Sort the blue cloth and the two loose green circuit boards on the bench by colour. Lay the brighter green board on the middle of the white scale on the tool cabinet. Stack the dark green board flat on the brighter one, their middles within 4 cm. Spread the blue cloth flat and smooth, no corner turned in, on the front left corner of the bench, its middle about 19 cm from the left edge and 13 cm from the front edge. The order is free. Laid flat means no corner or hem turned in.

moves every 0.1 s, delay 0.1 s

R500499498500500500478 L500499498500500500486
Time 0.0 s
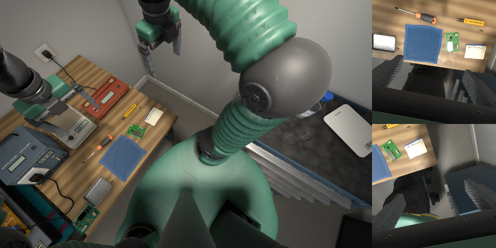C568 R485597341500600500562500579110e530537278 L416611297500600500562500579110e451543227 E448569

R498502497 L498502493500502500500
R493508495501499501500 L494506485501506501500
R487515492502497502500 L490512475502511502500
R482520489502496502500 L486516466502515502500
R479525487502496503500 L483520460502517502500
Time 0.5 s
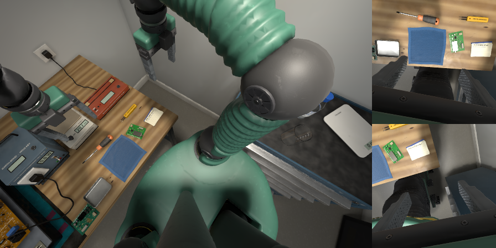C568 R481602339499600501560500580088e531537277 L413615290498600502570500571096e452541222 E448569

R476529486502496503500 L482522458502518502500
R474530486502496504500 L482522458503519502500
R474531486502495504500 L482522458503519502500
R474531486503495504500 L482522457503519502500
R474531486503495504500 L483522457503519501500
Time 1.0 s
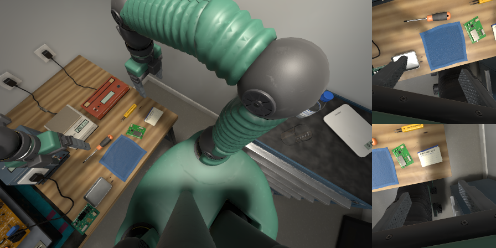C568 R468619333493600504553500585088e530537278 L403627269497600508590500544096e457538210 E448569

R474531486502495504500 L483522458503519501500
R474532486502495504500 L483522459502519501500
R474532486502495504500 L483523458502520501500
R474531486502495504500 L483523458503520501500
R475531487502496504500 L483522458503519501500
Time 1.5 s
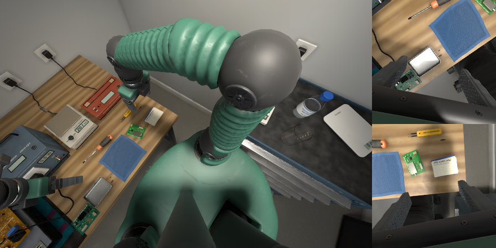C568 R454636326487599507545500589088e523537281 L394640248499599514600499510096e457537206 E448569

R475531487502495505500 L483522458503519501500
R476533487502495505500 L483522459503519500500
R477534488501496504500 L484523459503520500500
R480536490501497503500 L484524459503520500500
R483538492501497503500 L484525458503519500500
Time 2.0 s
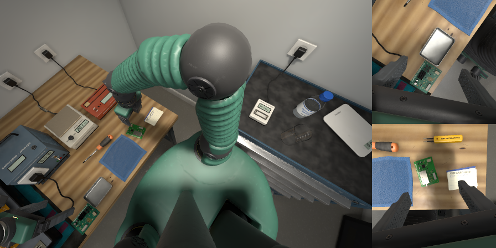C568 R441654319480598508538500592088e511539286 L385653226506598520597499475096e446540208 E448569

R487539493501497503500 L485530461503518500500
R490540494501497502500 L487537465502516500500
R492537496501498502500 L490541472501513500500
R495533498 L493543479501510500500
R498526499 L496537485501507500500
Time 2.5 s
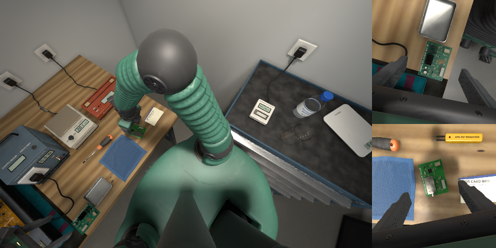C568 R435675316477597509534499594088e495545293 L378672208514597522586500449096e424549207 E448569

R499519499500500501500 L498527490500505500500
R500510499 L499515495
R501503500
L502499500500500501500
hold
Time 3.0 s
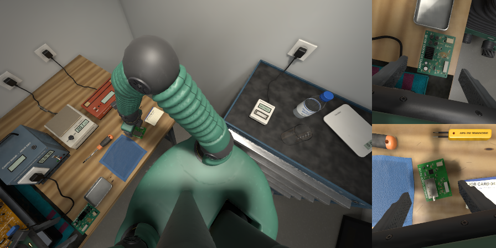C568 R434683316476597509534500594088e488549295 L376683204515596521582499443096e414557204 E448569

R502499500
hold
hold
R502498500 L502497501
R503498500
L502497500
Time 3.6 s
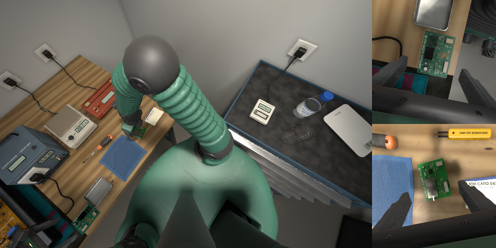C568 R434682316476597509534500594088e488549295 L376683204515597521582500443096e414556204 E448569

hold
hold
R501500501 L501500501
R499508502500499500500 L504508504
R498519503500498501500 L508517507500499501500
R496528504500498501500 L510526509e488512504
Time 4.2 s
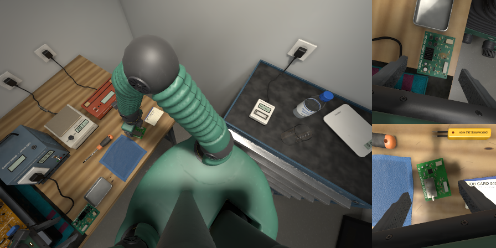C568 R434684316476597509534500594088e487550296 L377684205515596522582500443096e413557204 E448569

R494531505500498500500 L509530511
R494527504 L507528509
R496520502 L505521505
R499509500 L504510502
R501501500500500501500
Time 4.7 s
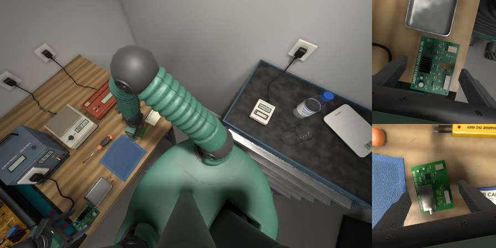C568 R431698318476597508531500595088e477560302 L381698209515597521583500444096e407563205 E448569

hold
hold
hold
hold
hold
R500498500
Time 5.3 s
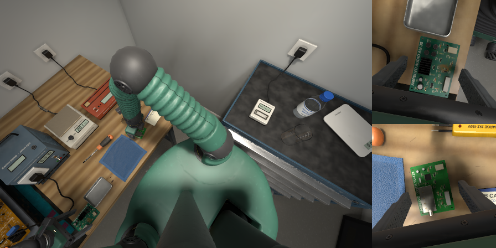C568 R431699318475597508531500595088e476561303 L381699209514597522583500444096e407564205 E448569

hold
hold
hold
R501500500 L501500500e499501496
R502503500 L501502500e498502494
R502504500 L501503500e497503494
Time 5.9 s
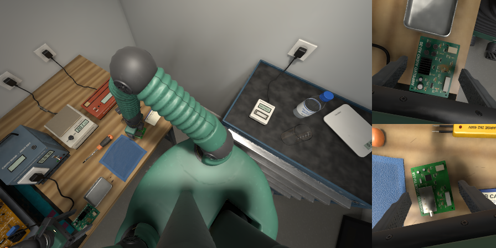C568 R431699318475597508531500595088e476561303 L381699209514597521583500444096e407564204 E448569

R501504500 L502504501e496504495
R501505500 L501504501e496504495
R501505500 L501504500
R501504500 L501504500
R501504500 L501504500
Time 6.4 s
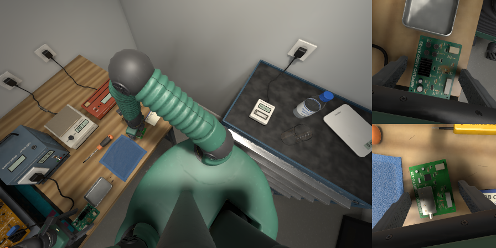C568 R431702318475597508531500595088e474563303 L381702209514597522583500444096e405566201 E448569

R502505500 L501504500
R502505500 L501504500
R501499500 L501498500
hold
hold
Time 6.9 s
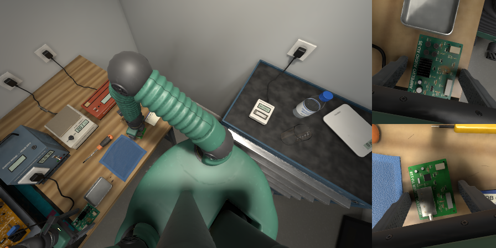C568 R430704318475596508531500595088e472564304 L380704209514597521583500444096e403567201 E448569

hold
hold
hold
R501500501500500500497 L501500500500500500497
R501501501500500500470 L501501500500500500472
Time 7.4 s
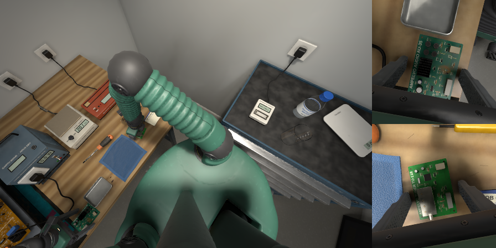C568 R431704318475597508531500595088e473564304 L381704209514597522583500444096e404567201 E448569

hold
R501501501
hold
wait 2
R501493501 L500490501
R501483501 L500478501
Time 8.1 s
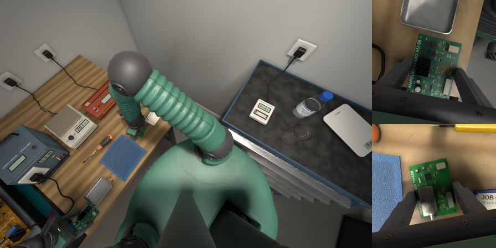C568 R430704318475597508531500595069e472564304 L380704209514597522583500444079e403567201 E448569

R501470500 L501463501
R503462500 L503453501
R503456501500499500500 L504447505500498500500
R503454502500498500500 L503446509500497499500
R503453504500497500500 L503448515500496499500
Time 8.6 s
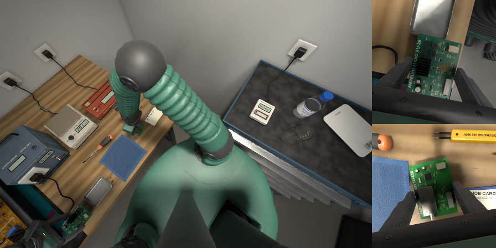C568 R431689318475597508531500595069e483554300 L381685210513597522584501445079e416554203 E448569

R503453506500496500500 L502450521500494499500
R504453508500495500500 L503452528500492500500
R506454510499494500500 L504455533500491500500
R508455512499492500500 L504458536500489500500
R509456515500490500500 L504460538501489499500
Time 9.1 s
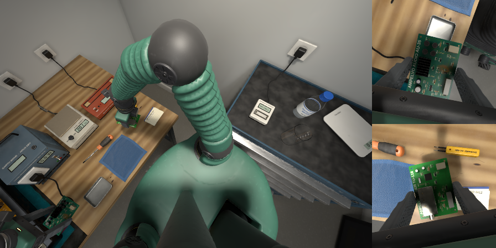C568 R433664321475597506523500597069e501543296 L382660222511597523590500456079e435543207 E448569

R509457516500490500500 L504461539501489499500
R509457516500489500500 L504462539501488500500
R509456517500489500500 L504462539500488500500
R510456517500489500500 L504461539500488500500
R510457517500489500500 L504461539501488500500
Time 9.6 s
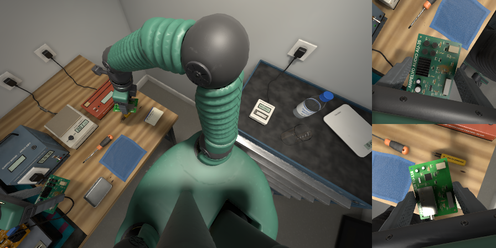C568 R437642329474597501504500600069e513539291 L383640242506597524597500476079e448539208 E448569

R510458516500489500500 L504462538501488500500
R509460515500490500500 L504462537501489500500
R509463515500491500500 L504464535500489500500
R508469512500492500500 L503470529500491500500
R506477509500494500500 L503478522501493500500
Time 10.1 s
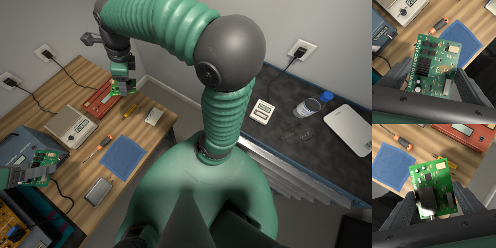C568 R441620338474596496485500599069e516538289 L385620262500597525600501497079e452538208 E448569

R503487504 L502488511
R501495500500499500500 L501495503
hold
hold
hold
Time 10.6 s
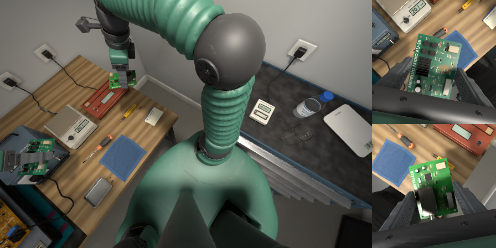C568 R443615340474596495479500598069e516538290 L386614268499597526600500503079e452538209 E448569

hold
hold
L500499498
hold
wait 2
B498500497
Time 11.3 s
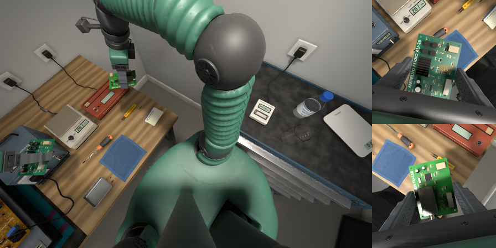C568 R443615340474596495479500598069e516538290 L385615268499597526600500503079e452538209 E448569

B493500490
L502498498 B486500480
B478500469
B471500458
B464500449
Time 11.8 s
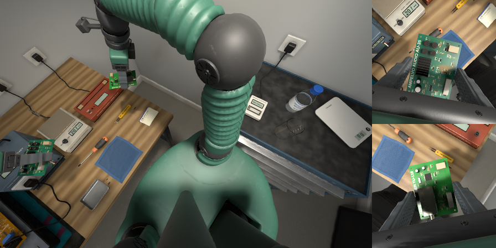C568 R443615340475597495480500598069e518538289 L386615268499597526600500503079e454538209 E448569

B459501441
B455502435
B451502430
B448502426
B447502423
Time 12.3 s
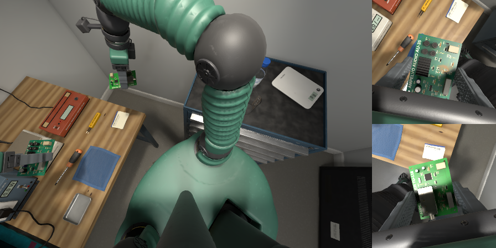C569 R443615340474596494480500598069e517538289 L386615267499597525600500503079e453538208 E448569

B447502423
B447502424
R499498498 B449502427
B452502431
B456502437
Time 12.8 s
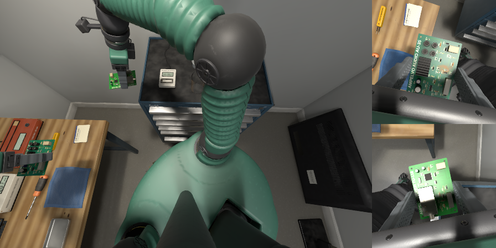C569 R442615340474596494479500598069e515538289 L385614267499597525600501503079e451538208 E448569

B461501444
B467501452
B474500461
R498499499500500499500 B481500472
B488500483
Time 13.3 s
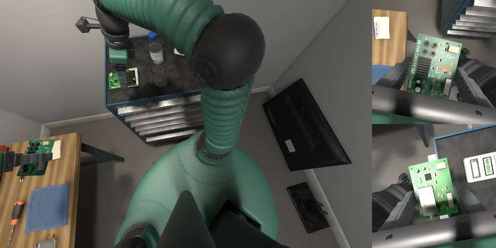C568 R442614340474596495479500598069e515538290 L385614268498597526600501503079e451538209 E448569

B495500492
R499499499 B501497492
B505491483
B508485470
B510479458
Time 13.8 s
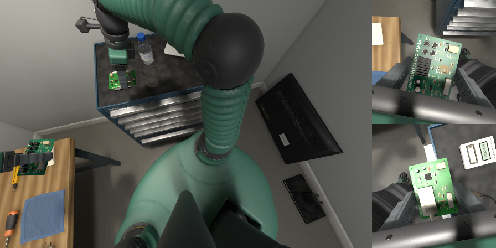C568 R443614341475597495480500598069e517539292 L385615268499596526600500503079e453538211 E448569

B511474447
B512470438
B514468432
B515466428
B515465426
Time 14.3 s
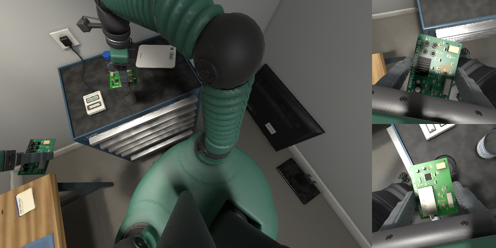C568 R443615341475597495480500598069e517538291 L386615269499597526600500503079e453538210 E448569

B515465426
B515466429
B514468434
B512472441
B510476450
